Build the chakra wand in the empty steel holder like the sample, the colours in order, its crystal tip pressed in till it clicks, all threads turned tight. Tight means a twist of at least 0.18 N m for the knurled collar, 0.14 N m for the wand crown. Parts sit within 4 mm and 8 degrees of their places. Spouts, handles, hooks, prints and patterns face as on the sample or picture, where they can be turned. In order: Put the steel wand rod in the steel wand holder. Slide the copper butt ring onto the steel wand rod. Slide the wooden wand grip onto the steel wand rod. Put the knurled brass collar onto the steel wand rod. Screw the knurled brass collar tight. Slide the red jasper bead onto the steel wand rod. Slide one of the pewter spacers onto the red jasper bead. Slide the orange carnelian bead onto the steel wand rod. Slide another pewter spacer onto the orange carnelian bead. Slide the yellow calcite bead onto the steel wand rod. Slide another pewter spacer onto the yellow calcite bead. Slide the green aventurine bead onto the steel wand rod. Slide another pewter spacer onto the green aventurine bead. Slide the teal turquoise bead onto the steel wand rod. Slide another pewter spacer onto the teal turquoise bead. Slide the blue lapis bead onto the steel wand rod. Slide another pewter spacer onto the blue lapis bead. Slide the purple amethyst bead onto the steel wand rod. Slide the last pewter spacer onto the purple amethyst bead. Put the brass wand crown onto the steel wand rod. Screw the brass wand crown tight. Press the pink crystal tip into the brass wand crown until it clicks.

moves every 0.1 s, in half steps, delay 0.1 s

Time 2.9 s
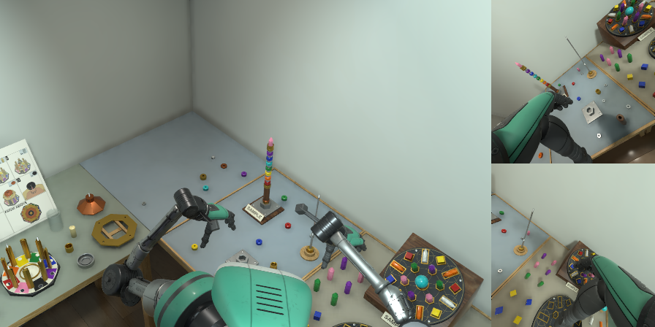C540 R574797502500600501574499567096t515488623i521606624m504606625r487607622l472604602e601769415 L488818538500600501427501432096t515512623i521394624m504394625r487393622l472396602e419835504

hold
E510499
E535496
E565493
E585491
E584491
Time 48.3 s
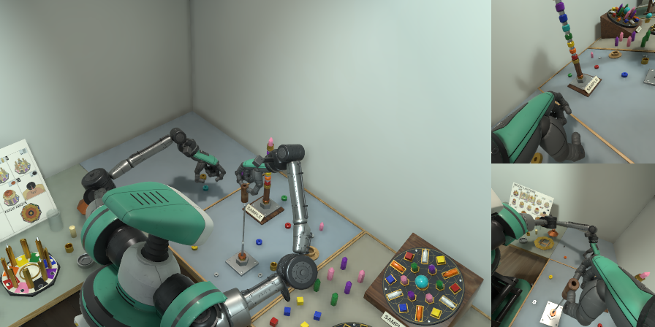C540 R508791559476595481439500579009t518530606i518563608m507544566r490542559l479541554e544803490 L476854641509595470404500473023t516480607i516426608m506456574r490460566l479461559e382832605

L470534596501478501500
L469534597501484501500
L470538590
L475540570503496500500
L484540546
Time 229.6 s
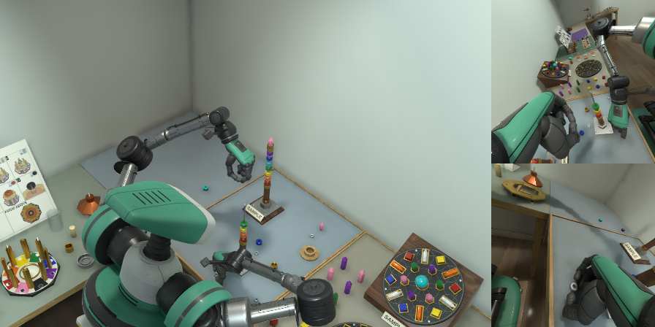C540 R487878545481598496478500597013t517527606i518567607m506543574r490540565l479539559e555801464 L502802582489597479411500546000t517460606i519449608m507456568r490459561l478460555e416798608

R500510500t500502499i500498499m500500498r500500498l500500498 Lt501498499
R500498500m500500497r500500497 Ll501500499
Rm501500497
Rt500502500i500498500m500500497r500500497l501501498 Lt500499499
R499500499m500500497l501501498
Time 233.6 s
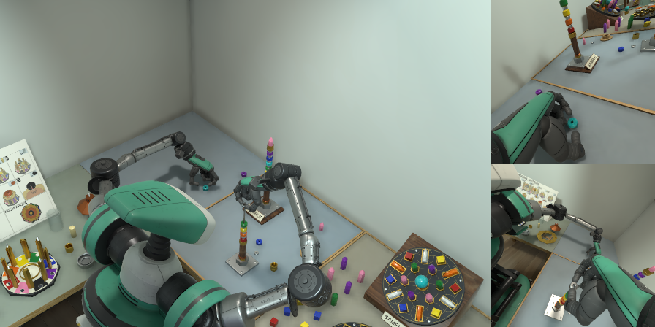C540 R509800553480597485439500579004t518533606i519560607m506544567r490542559l479540554e548782465 L470872651501595469400500496020t517478606i517429608m507457574r490460566l478461559e388823608

R502508527e499506524
R497508514e500504508
R497508506
R497502503
hold
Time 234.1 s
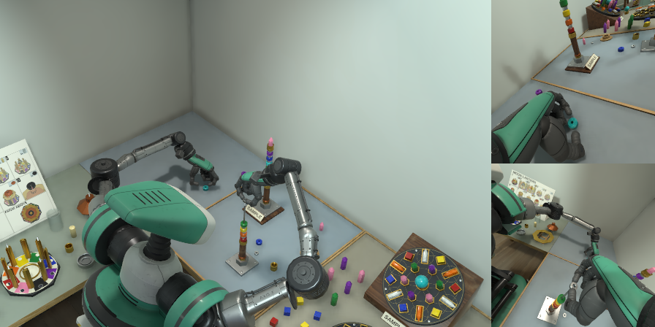C540 R509802557481597485439500579004t518533606i519560607m506544567r490542559l479540554e548783469 L470871651501595469400500496020t517478606i517429608m507457574r490460566l478461559e388823608

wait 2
R500502500 L500500500
R500504500 L503504500
R500508500 L504508501
R500508500 L504510501500498500500
R500510500 L504510501
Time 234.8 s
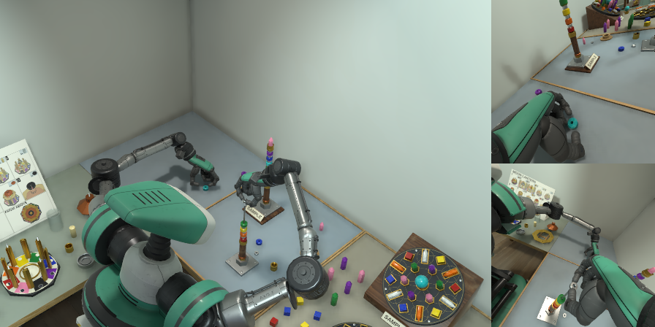C540 R509803558481597485439500579004t518533606i519560607m506544567r490542559l479540554e548783469 L470873652501595469400500496020t517478606i517429608m507457574r490460566l478461559e389823608

R500510500 L504510501
R500510500 L504510501t500498501
R500508500 L504510501t500498500i500503499m500500499r500499499l500500499
R500506500 L501510501t500499500i500502500m499500500r500499500l501500500
R499504499 L500510500
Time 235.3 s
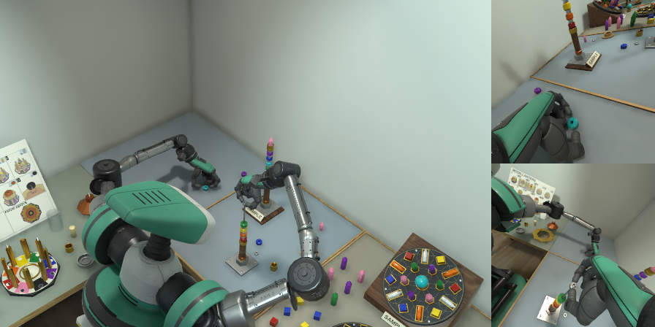C540 R509806558481597485439500579004t518533606i519560607m506544567r490542559l479540554e549784469 L472876652501595469400500495018t517476606i517430608m507457574r490460565l478461559e390824608

L500508500t500497499i500503499m500500498r500500499l500499499
Lt500501500i500501500m500500501r500500501l500500501
Lt500498500i500503499m500500499r500500499l500500499
Lt501500501i500499501m500500501r500500501l500500501
Li500499500
R500504500 Lt501497500i501504500m500500501
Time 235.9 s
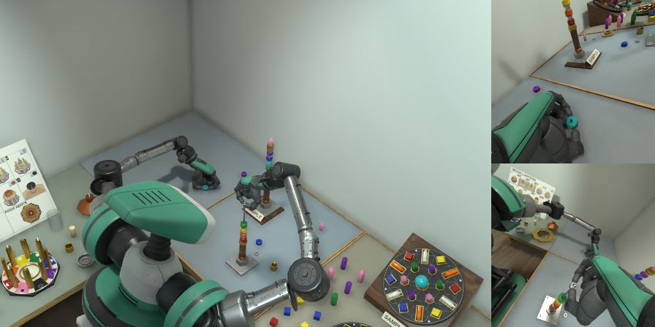C540 R509806558481597485439500579004t518533606i519560607m506544567r490542559l479540554e549784468 L472877652501595469400500495015t517475607i517432608m506457574r490460566l479461559e391825608

R500514500 Lt500495500
R500530500497500503500 Li500505500
R500546500494500506500 Lt500496500i500505500
R500556500496500507500 Lt500501500i500502500
R501560499496500507500 Lt500501499i500502499m500500499r500500499l500500499
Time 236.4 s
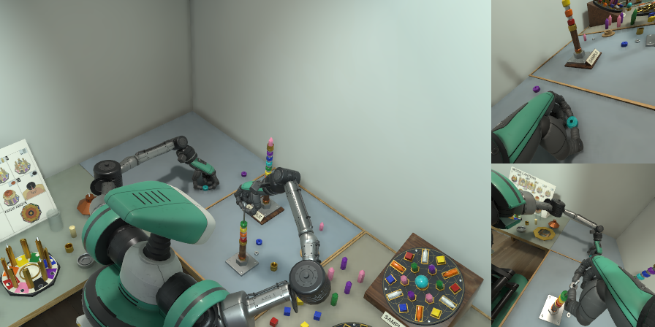C540 R509814558478596483439500579004t518533606i519560607m506544567r490542559l479540554e550786468 L472877652501595469400500495008t517471607i518437608m506457574r490460566l478461560e390825608

R500554497 Lt500499498m500500497r500500497l501500497
R499546499 Lt500497499i500503499
R500530500 Lm500500497r500500497
R500518500 Lm500500497r500500497l500500498
Rt500501500i500498500 Lt500497499i500504499m500500497l500500498
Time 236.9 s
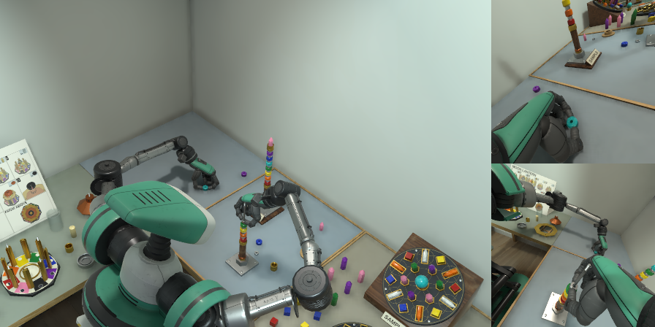C540 R509826558476595482439500579004t518533606i519560607m506544567r490542559l479540554e552792468 L472877652501595469400500495008t517470606i518438608m506457570r490460563l479461557e390825608

Rt500501500i500499500 L499496499m500500497r500499497
Rt500499500i500501500 L501488496499502499500i501504498m500499498l500499498
Rt500498500i500502499 L501474490e496486501
R503498500500502500500t500500499i500500499 L505456477500506500500
R509498506500504500500t500499500i500501500 L509438456501510501500
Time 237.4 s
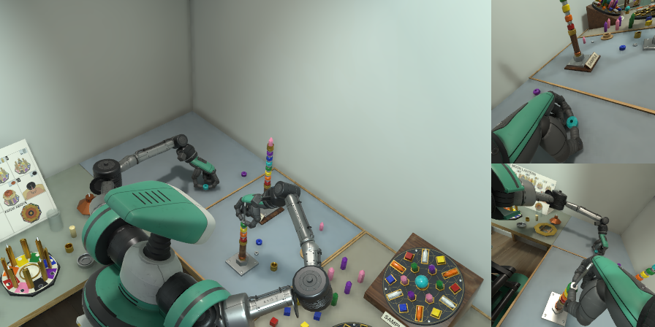C540 R509826558476595482439500579006t518532606i518561607m506544567r490542559l479540554e552792467 L472872650501595469400500497008t517470606i518438608m506456567r490459559l479460554e389822608

R521500510500508500500t499495500i499506500m500500502r500500502l500500502 L516428438500514500500
R538500515500516500500t500493502i499507501m500499505r500499504l500499504 L522424426500516500500
R555500515501524499500t500494501m500499505r500499505 L523428419499518501500
R568498511501530499500t500497500m500500505r500499503l500499504e504504479 L523428416500520500500
R574500502500534497500m500500503r500500502l500500502e505506469 L523430416499520499500
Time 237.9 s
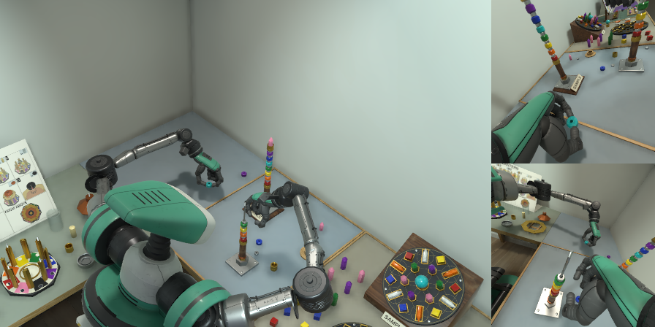C540 R518826561474595485450500587015t518525607i518568608m506543571r491540564l479539557e552792466 L477855633497595470400500510008t517470606i518438608m506456567r490459559l479460554e386819607

R572504495500536497500r500500502 L525430418499522499500
R565506491501538496500 L527428418499524499500
R561510489501538496500 L529432416499524501500e533480510
R558512492500536497500l500500501 L529430419499524501500e534476508
R554514494500536497500 L532430419499524501500
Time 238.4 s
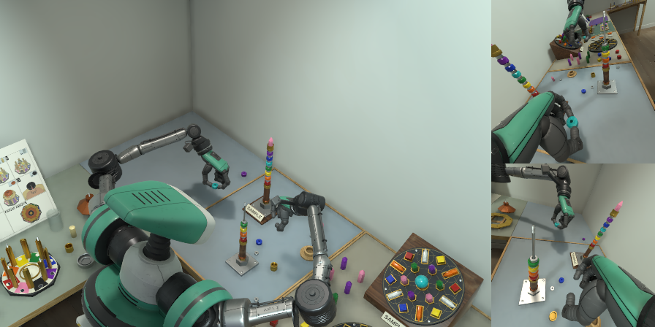C540 R537828560472596496485500599016t517525606i517568608m506543574r491540566l478539559e553793455 L484836610490595471405500532008t517470606i518438608m506456567r490459559l479460554e391813609

R551516497501536496500 L533428420499524499500
R547522501501536496500 L533430420500524500500
R544526507500536497500 L533432420500522500500
R543526511500538497500 L536434420500520500500
R540530514500538497500 L537434419499520499500e565466497
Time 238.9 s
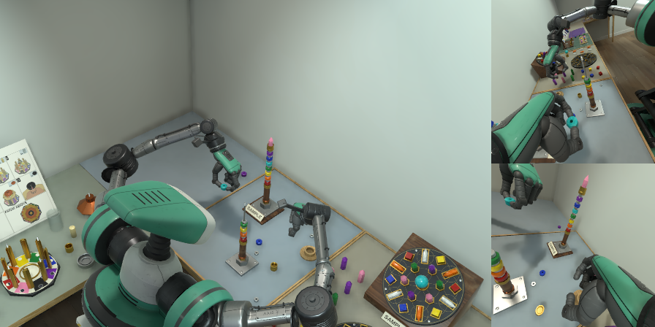C540 R550834561475597505518500598016t517525606i517568608m506543574r491540566l478539560e552791451 L493818589485595474414500550008t517470606i518438608m506456567r490459559l479460554e406807610

R537530517500536497500 L539436418497520500500e566464492
R534532519500536497500 L539440415499518501500e568466488
R531532522500538497500 L542444415500516500500e571464482
R527532527499538496500 L540452419500512500500
R526532528499538496500 L535468430499508499500
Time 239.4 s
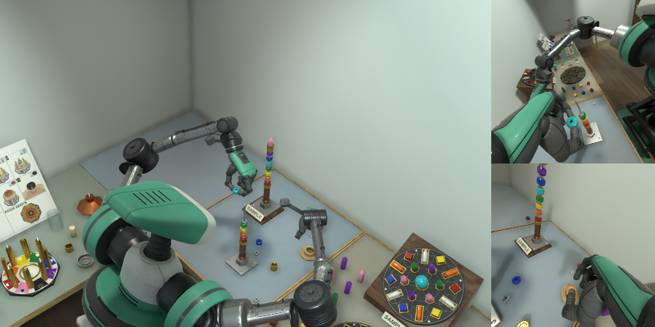C540 R559842567479597512549499587016t517525606i517568608m506543574r491540566l478539560e551788455 L504802567480595476422499563008t517470606i518438608m506456567r490459559l479460554e424798606

R524536529497538497500 L526488447
R523534534499536499500e496496544 L519500469
R522534535500536497500e498504548 L511506483
R520536537500538497500e499514552 L506508491
R517536537499538499500e502528555
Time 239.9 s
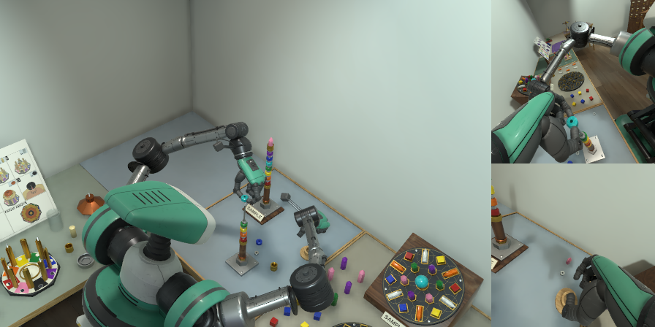C540 R565851575485597517573499569016t517525606i517568608m506543574r491540566l478539560e550787465 L508802559480595476424500564008t517470606i518438608m506456567r490459559l479460554e430796604

R513534538499534499500e509556551 Le500500500
R509534540497528497500e519606544
R509526528499522499500e519626530
R507518510500514500500e510586513
R506502500e503530500
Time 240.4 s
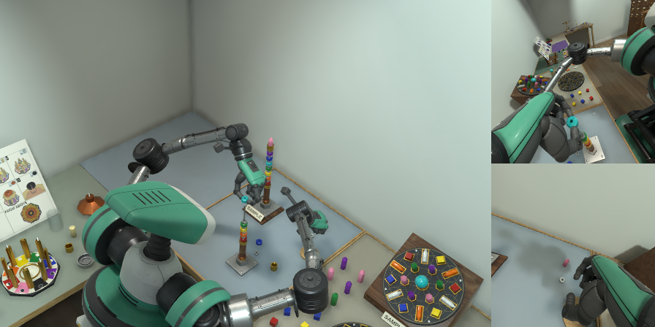C540 R569860584490598518588500547016t517525606i517568608m506543574r491540566l478539560e554810477 L509802559480595476423500564008t517470606i518438608m506456567r490459559l479460554e430797604

L499498499
hold
Lt500499500i501505498m500500499
hold
hold
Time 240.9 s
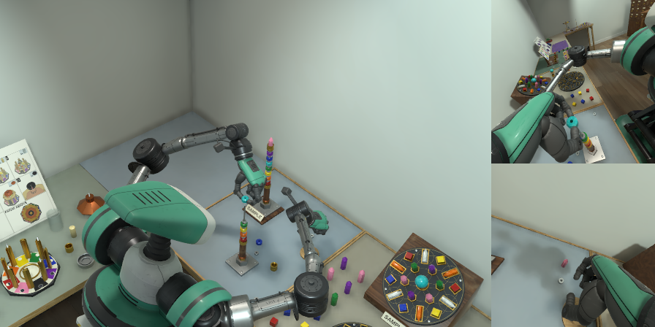C540 R569859584491598518588500547016t517525606i517568608m506543574r491540566l478539560e554810477 L509802559480595476423500564008t518470607i518438608m506456566r490459559l479460554e430797604

hold
R500496500 L499498499
R503492497500500497500
R508488494499500496500
R511482491497500494500e499480496
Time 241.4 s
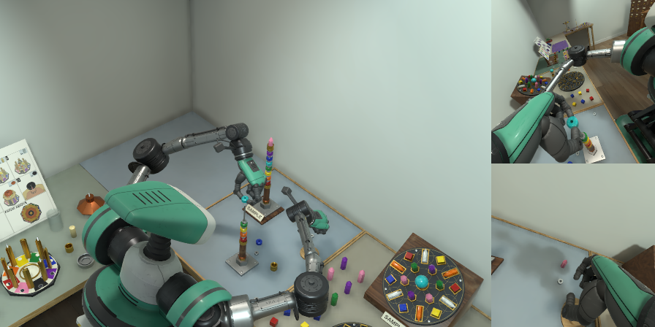C540 R569858583492598518588498547016t517525606i517568608m506543574r491540566l478539560e554809476 L509802559480595476423500564008t518470607i518438608m506456566r490459559l479460554e430797604

R515476487499500493500e500474492
R518468484498500490500e500472489
R524466479497500489500e500470486
R528456477497502486500e497460483
R531454471497502486500e496456482
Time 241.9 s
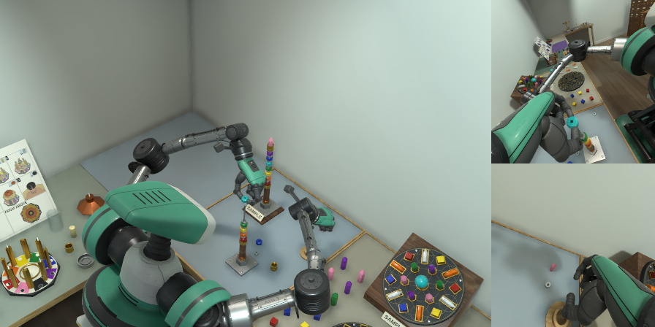C540 R575851579500599516588493547016t517525606i517568608m506543574r491540566l478539560e554803474 L509802559480595476423500564008t518470607i518438608m506456566r490459559l479460554e430797604

R534448466496502484500e494454477
R539442460496504484500e493450473
R541436456496506484500e488448469
R542434449494506483500e484442465
R545432440494508483500e483446458
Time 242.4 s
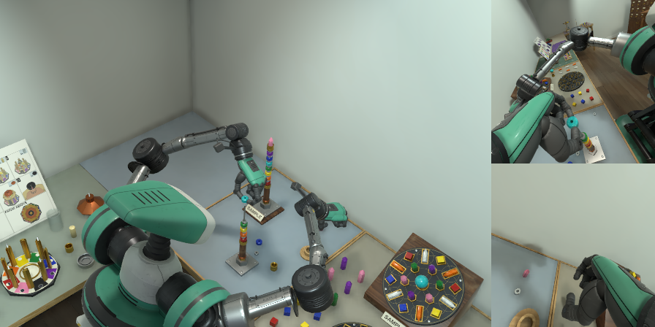C540 R586835567516598512588481544016t517525606i517568608m506543574r491540566l478539560e551788465 L509802559480595476423500564008t518470607i518438608m506456566r490459559l479460554e430797604

R545424435496510484500e478444454
R543424425496512484500e477450449
R543422419496512484500e473452445
R542424412498514487500e468454441
R539424406500516489500e465458438
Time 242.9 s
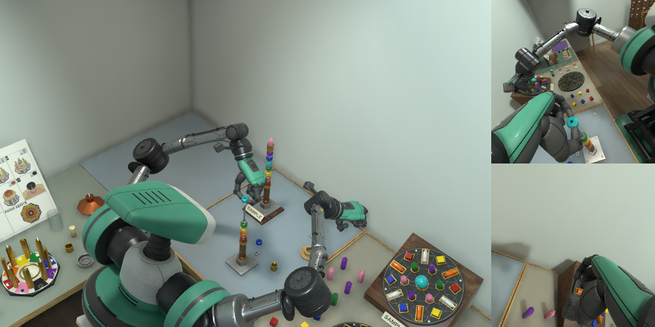C540 R598816548530595507588470535016t517525606i517568608m506543574r491540566l478539560e544775451 L509802559480595476423500564008t518470607i518438608m506456566r490459559l479460554e430797604

R533426401501516490500e464464434
R527430395501516493500e461470431
R524438392503516494500e460476430
R519444392504516496500e458486431
R514452391507516499500e457494430
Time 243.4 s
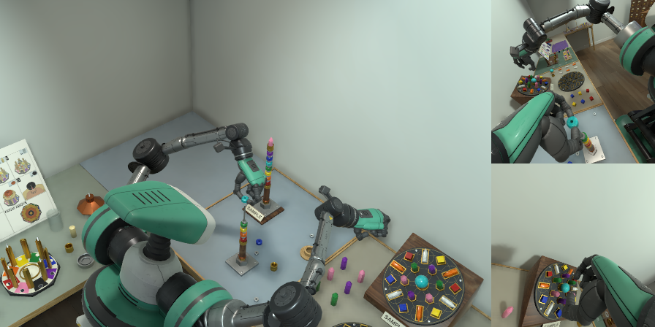C540 R605800523536593505590463523016t517525606i517568608m506543574r491540566l478539560e536769436 L509802559480595476423501564008t518470607i518438608m506456566r490459559l479460554e430797604

R510464390509516503500e460504430
R509474388509514506500e463512430
R507488390509514508500e467522431
R509506394510512513500e474536432
R510524401511508517500e481546437
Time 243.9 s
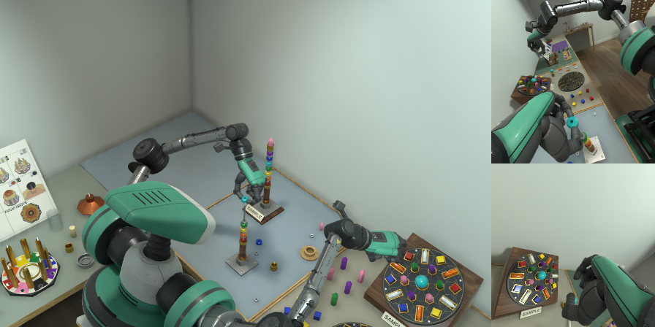C540 R608794492532594510594467507016t517525606i517568608m506543574r491540566l478539560e525774413 L509802559480595476423501564008t518470607i518438608m506456566r490459559l479460554e430797604

R512542414512502520500e488558444
R508556432512498520500e495564453
R504566453512494523500e502568463
R500566475512488523500e510568473
R494568494510484521500e517568483
